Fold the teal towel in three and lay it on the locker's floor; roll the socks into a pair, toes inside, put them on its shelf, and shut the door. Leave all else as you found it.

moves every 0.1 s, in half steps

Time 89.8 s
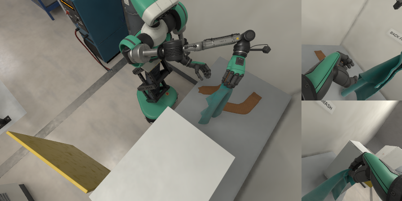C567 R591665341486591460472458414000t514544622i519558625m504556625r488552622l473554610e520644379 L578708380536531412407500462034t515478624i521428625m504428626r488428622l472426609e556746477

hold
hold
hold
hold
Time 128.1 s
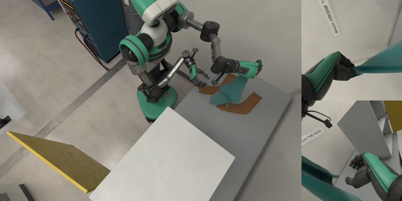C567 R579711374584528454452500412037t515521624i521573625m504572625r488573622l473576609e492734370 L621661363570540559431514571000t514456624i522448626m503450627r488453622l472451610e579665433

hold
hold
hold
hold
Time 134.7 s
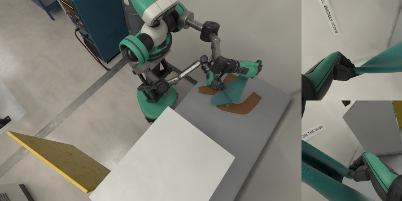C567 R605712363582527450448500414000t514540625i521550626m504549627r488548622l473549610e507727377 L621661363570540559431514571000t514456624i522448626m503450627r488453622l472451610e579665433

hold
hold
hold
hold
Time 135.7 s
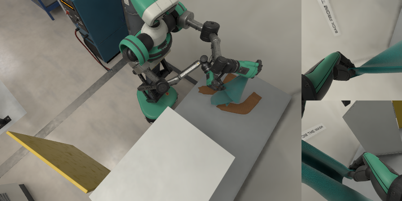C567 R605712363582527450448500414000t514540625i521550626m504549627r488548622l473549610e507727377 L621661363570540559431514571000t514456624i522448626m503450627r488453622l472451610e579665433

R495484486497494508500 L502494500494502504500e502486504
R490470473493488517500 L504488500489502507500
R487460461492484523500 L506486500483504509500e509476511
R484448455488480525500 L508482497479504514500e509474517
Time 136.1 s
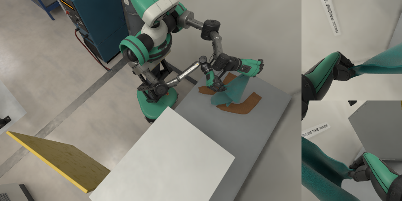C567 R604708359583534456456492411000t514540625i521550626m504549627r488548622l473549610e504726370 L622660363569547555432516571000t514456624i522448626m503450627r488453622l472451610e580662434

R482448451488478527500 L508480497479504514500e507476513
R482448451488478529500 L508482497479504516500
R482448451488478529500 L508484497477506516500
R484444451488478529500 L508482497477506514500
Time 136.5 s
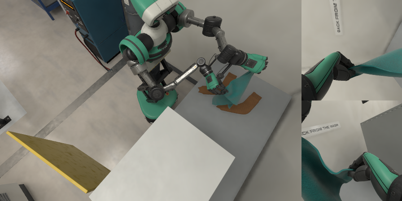C567 R600698349581547465473477407000t514540625i521550626m504549627r488548622l473549610e499721360 L624657362565562545432520571000t514456624i522448626m503450627r488453622l472451610e581659437

R486444453488478529500e478458450 L508486499477504514500
R486442453488478529500e482454451 L506488498479504514500
R486438453486478527500e484452455 L506490498479504516500
R488440453488478529500e487454461 L504492496479504514500
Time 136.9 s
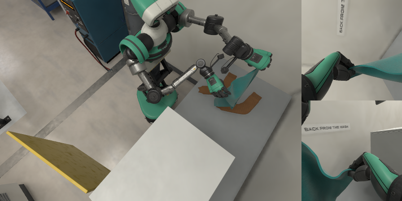C567 R597688341575559472491467406000t514540625i521550626m504549627r488548622l473549610e495712350 L625655361560572534432523570000t514456624i522448626m503450627r488453622l472451610e584659439

R490436455488478529500e491448467 L504492496477504514500
R490436457488478529500e492446471 L506492496477506514500
R488436457488478527500 L506492498479506516500
R488438455488478527500 L504494496479504516500
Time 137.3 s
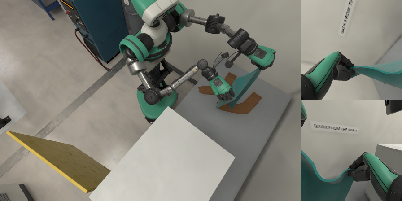C567 R595674331565573478515459410000t514540625i521550626m504549626r488548622l473549610e494701344 L626654359552583519432527568000t514456624i522448626m503450627r488453622l472451610e586660442

R490440457488478529500 L502492494477504514500
R493442458488478529500 L501488492477504514500
R493444460486478529500 L501486490479506514500
R493448462486478527500 L503484490479504516500
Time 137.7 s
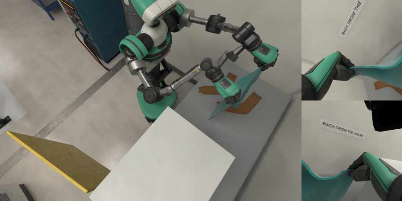C567 R593663322552583480538457418000t514540625i521550626m504549626r488548622l473549610e494690341 L626652357543590504431530566000t514456624i522448626m503450627r488453622l472451610e588661443

R493450464488478527500 L501482488479504516500
R495450466488478529500 L501482488477504514500
R495450466488478529500 L501482488477506514500
R493452468488480527500 L501484490479504514500
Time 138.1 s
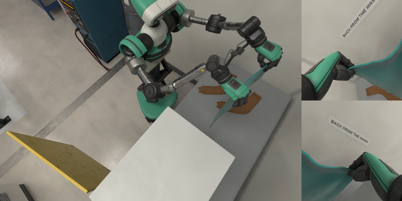C567 R591654315537591480558461429000t515541625i521550626m504549626r488548622l473549610e496678341 L626649354533594489430533563000t514456624i522448626m503450627r488453622l472451610e588662444

R496456470488482523500 L501484490481504512500
R496466478491486517500 L499490492487504509500
R497478484493490513500 L500492494491502507500
L500496498
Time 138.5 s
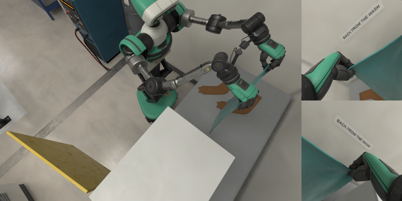C567 R590647310526594478571466438000t515541625i521550626m504548626r488548622l473549610e499668343 L625647351526594479429534562000t514456624i522448626m503450627r488453622l472451610e589662444

R498496496
hold
hold
hold
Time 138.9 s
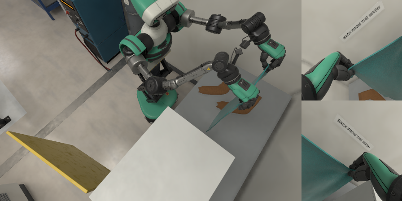C567 R590647310526594478571466439000t515541625i521550626m504548626r488548622l473549610e499668343 L625647351526594478429534561000t514456624i522448626m503450627r488453622l472451610e589662444

hold
B498499500
B491495500
B479488500
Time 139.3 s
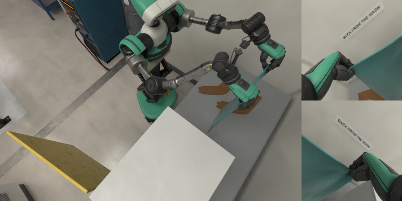C567 R590647310525594477571466439000t515541625i521550626m504548626r488548622l473549610e497668343 L625647351526594478429534561000t514456624i522448626m503450627r488453622l472451610e587662444

B468481500
B462477500
B460477500
B464479500
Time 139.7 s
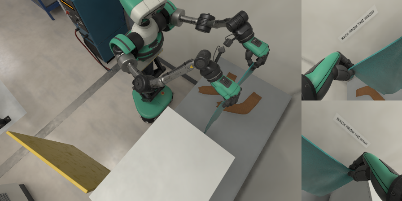C567 R575647313526594477571466439000t515541625i521550626m504548626r488548622l473549610e481668346 L610646354526594478429534561000t514456624i522448626m503450627r488453622l472451610e571662447

B472484500
B485491500
hold
hold
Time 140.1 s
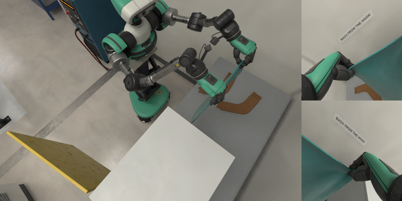C567 R562646315526594477571465439000t515541625i521550626m504548626r488548622l473549610e473668348 L597646356527594478429535561000t514456624i522448626m503450627r488453622l472451610e562662449

hold
R496498500
hold
hold
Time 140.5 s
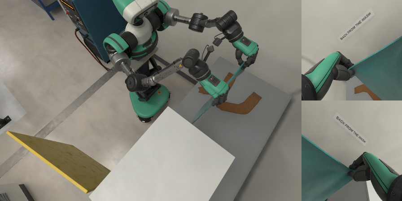C567 R564647314526594477571466439000t515541625i521550626m504548626r488548622l473549610e473668348 L599647356526594478429534561000t514456624i522448626m503450627r488453622l472451610e563662449

hold
hold
hold
hold
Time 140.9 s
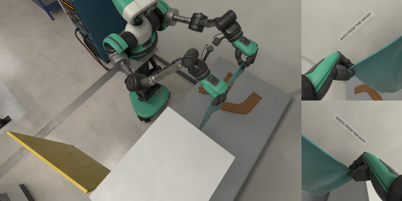C567 R564647314526594477571466439000t515541625i521551626m504548626r488548622l473549610e473668348 L600647356526594478429534561000t514456624i522448626m503450627r488453622l472451610e562662449

L496498502
R496498502
R498504500 L498504500e500508498
R502518500e510528503 L504518500e497528490
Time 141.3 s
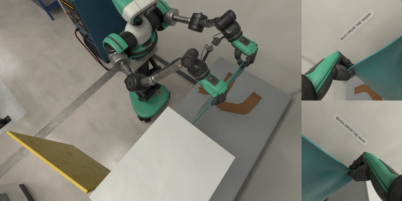C567 R564647315526594477571466439000t515541625i521550626m504548626r488548622l473549610e473668348 L599646356526594478429534561000t514456624i522448626m503450627r488453622l472451610e563662449

R504536498e518550505 L504536498e497552484
R504554498e520566502 L504552498e501568482
R502550498e514562499 L502550498e503564486
R500546500e512556499 L500546500e505558488
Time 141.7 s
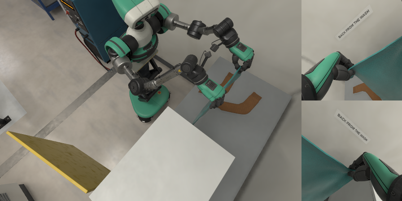C567 R564655314526594478571466439000t515541625i521551626m504548626r488548622l473549610e476680348 L600655355526594478429534561000t514456624i522448626m503450627r488453622l472451610e563675446

R498536500e512548499 L498538502e503550488
R498534502e512542499 L498534502500500500500e503546488
R498532502e510540497 L500532502e503540490
R500532500e510538497 L500530500e503540490
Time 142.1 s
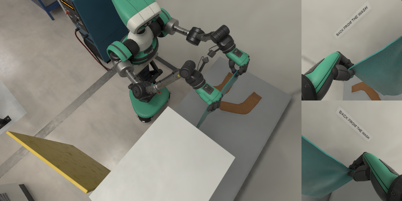C567 R564663314526594477571466438000t515541625i521551626m504548626r488548622l473549610e478690347 L600663355526594478429534561000t514456624i522448626m503450627r488453622l472451610e563684443

R500534500500500502500e512542497 L500534500e503544490
R500536500e514546497 L500536500e505548488
R498540500e516554497 L500540502e505556486
R498542502e516558497 L498540502e503558484
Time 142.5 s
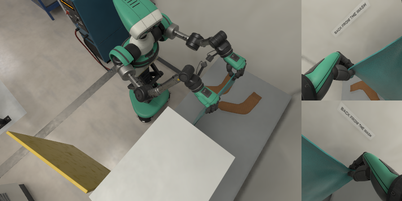C567 R564672314525594478571466438000t515541625i521551626m504548626r488548622l473549610e481699347 L600672355526594478429534561000t514456624i522448626m503450627r488453622l472451610e564695441

R498534502e518552497 L496534502e503554484
R496518502e518536499 L496518504e499538482
R496502502500500498500e514518501 L496504504e495520486
R496494502e506506504 L496494502
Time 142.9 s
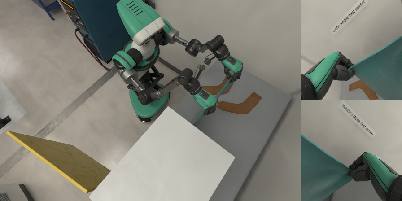C567 R564677314525594478571466438000t515541625i521551626m504549626r488548622l473549610e484707347 L599677356526594478429534561000t514456624i522448626m503450627r488453622l472451610e564703438

hold
hold
hold
hold
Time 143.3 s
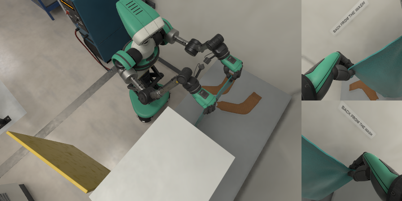C567 R564676315526594478571466438000t515541625i521551626m504549626r488548622l473549610e484707347 L599676356526594478429534561000t514456624i522448626m503450627r488453622l472451610e564702438

hold
hold
hold
hold
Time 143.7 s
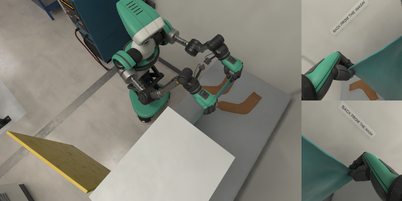C567 R564676314526594478571466438000t515541625i521551626m504549626r488548622l473549610e484707347 L599676356526594478429534561000t514456624i522448626m503450627r488453622l472451610e564702438

hold
hold
hold
L500500502
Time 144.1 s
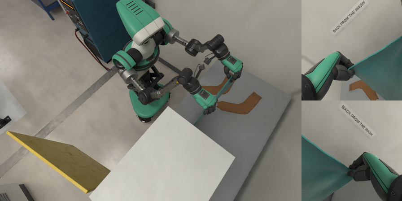C567 R564676314526594478571466438000t515541625i521551626m504549626r488548622l473549610e484707347 L599676356526594478429534561000t514456624i522448626m503450627r488453622l472451610e564703438

hold
hold
hold
hold
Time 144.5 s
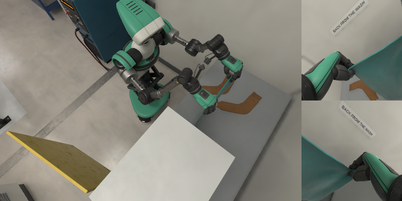C567 R564676314526594478571466438000t515541625i521551626m504549626r488548622l473549610e484707347 L599676356526594478429534561000t514456624i522448626m503450627r488453622l472451610e564703438

hold
hold
hold
hold
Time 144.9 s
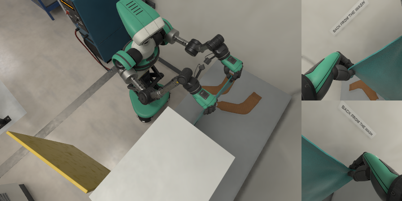C567 R564676314526594478571466438000t515541625i521551626m504549626r488548622l473549610e484707347 L599676356526594478429534561000t514456624i522448626m503450627r488453622l472451610e564703438

hold
hold
hold
hold
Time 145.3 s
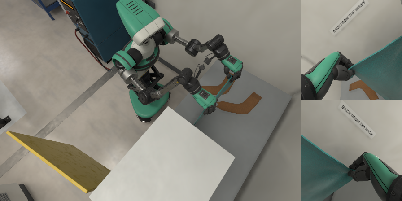C567 R564676314526594478571466438000t515541625i521551626m504549626r488548622l473549610e484707347 L599676356526594478429534561000t514456624i522448626m503450627r488453622l472451610e564703438

hold
hold
hold
hold
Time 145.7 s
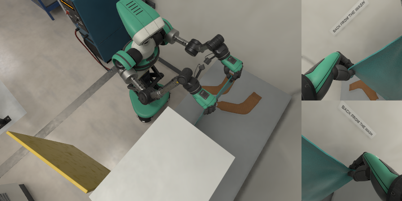C567 R564676314526594478571466438000t515541625i521551626m504549626r488548622l473549610e484707347 L599676356526594478429534561000t514456624i522448626m503450627r488453622l472451610e564703438

hold
hold
hold
hold
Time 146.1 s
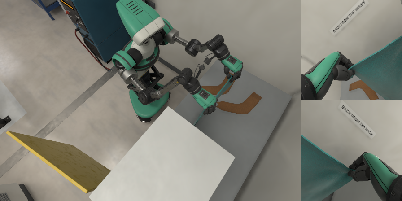C567 R564676314526594478571466438000t515541625i521551626m504549626r488548622l473549610e484707347 L599676356526594478429534561000t514456624i522448626m503450627r488453622l472451610e564703438

hold
hold
hold
hold
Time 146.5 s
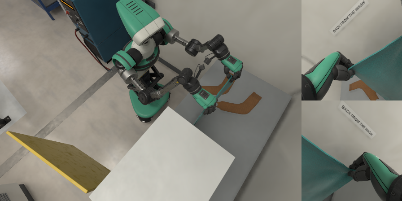C567 R564676314526594478571466438000t515541625i521551626m504549626r488548622l473549610e484707347 L599676356526594478429534561000t514456624i522448626m503450627r488453622l472451610e564703438

hold
hold
hold
hold
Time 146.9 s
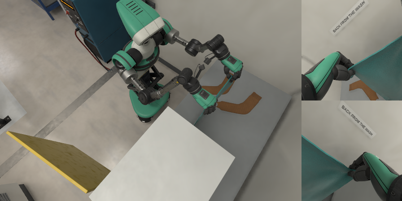C567 R564676314526594478571466438000t515541625i521551626m504549626r488548622l473549610e484707347 L599676356526594478429534561000t514456624i522448626m503450627r488453622l472451610e564703438

hold
hold
hold
hold
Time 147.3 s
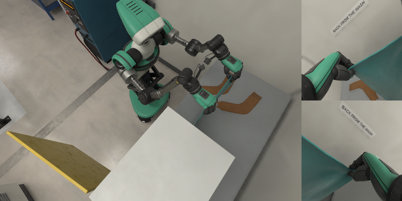C567 R564676314526594478571466438000t515541625i521551626m504549626r488548622l473549610e484707347 L599676356526594478429534561000t514456624i522448626m503450627r488453622l472451610e564703438

hold
hold
hold
hold
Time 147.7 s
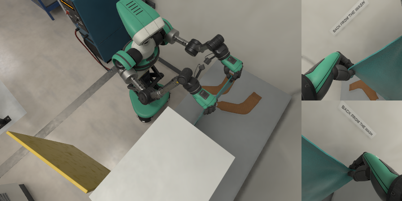C567 R564676314526594478571466438000t515541625i521551626m504549626r488548622l473549610e484707347 L599676356526594478429534561000t514456624i522448626m503450627r488453622l472451610e564703438

hold
hold
hold
hold
hold
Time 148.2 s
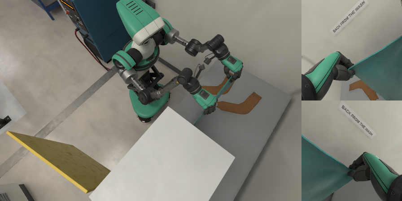C567 R564676314526594478571466438000t515541625i521551626m504549626r488548622l473549610e484707347 L599676356526594478429534561000t514456624i522448626m503450627r488453622l472451610e564703438

hold
hold
hold
hold
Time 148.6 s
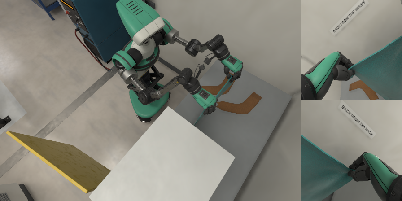C567 R564676314526594478571466438000t515541625i521551626m504549626r488548622l473549610e484707347 L599676356526594478429534561000t514456624i522448626m503450627r488453622l472451610e564703438

hold
hold
hold
R500510504 L500512502e509510509
R498520506498498502500 L500526506e520518520
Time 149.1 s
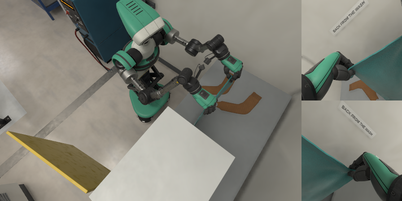C567 R564677315526594478571466438000t515541625i521551626m504549626r488548622l473549610e484708347 L599677356526594478429534561000t514456624i522448626m503450627r488453622l472451610e564703438

R495532512 L497540512e526528526
R487536519502500504500 L491544519502502502500e529528532
R474534528507500507500 L476538528504502506500e529518536
R459522535507500509500 L461526535507502509500e527502536
